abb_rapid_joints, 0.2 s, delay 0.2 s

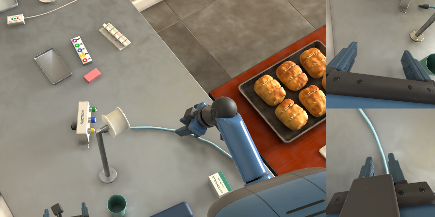R joints -3 18 92 21 -86 -40, 618 -102 876, 36 39 -85, 73 -69 0, 33. L joints 31 -12 129 29 -76 140, 470 328 928, 76 -9 -65, -18 -98 -8, 94. Torso joints 661. Base. Camera -101 271 2426, 45 -19 -87, -38 -92 0
T_ROB_R: MoveAbsJ [-3.4,17.8,92.1,21.4,-85.7,-40.0], vmax, fine, tool0;
T_ROB_R: g_MoveTo 33.4;
T_ROB_L: MoveAbsJ [31.0,-12.4,129.1,28.8,-75.7,139.9], vmax, fine, tool0;
T_ROB_L: g_MoveTo 94.0;
Set_torso [661.4];
Set_base [0.0,0.0,0.0];

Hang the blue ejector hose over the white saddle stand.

T_ROB_R: MoveAbsJ [-3.2,17.9,86.4,21.6,-80.4,-41.9], vmax, fine, tool0;
T_ROB_R: g_MoveTo 29.0;
T_ROB_L: MoveAbsJ [31.0,-12.4,129.1,28.9,-75.7,139.8], vmax, fine, tool0;
Set_base [0.0,-0.1,0.0];
